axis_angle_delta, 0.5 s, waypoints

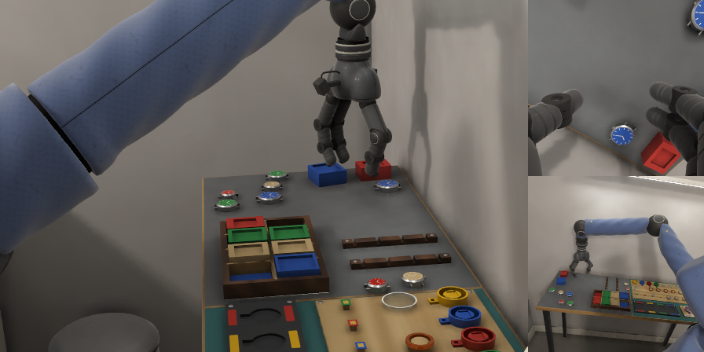R 871 -10 85, -1 0 -100, 6 100 0, 70, tips 0 -47 177, 15 45 178, -15 45 178. Base. Camera -157 -1076 550, 58 75 -32, 78 -62 -5

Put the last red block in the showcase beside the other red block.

position: 12.5 7.8 -1.6; rotation: 0.00 -0.02 -1.00 25.4; gripper: 7.0; thumb: 0.0 0.0 0.0; index: 0.0 0.0 0.0; middle: 0.0 0.0 0.0
base: 0.0 0.0 0.0
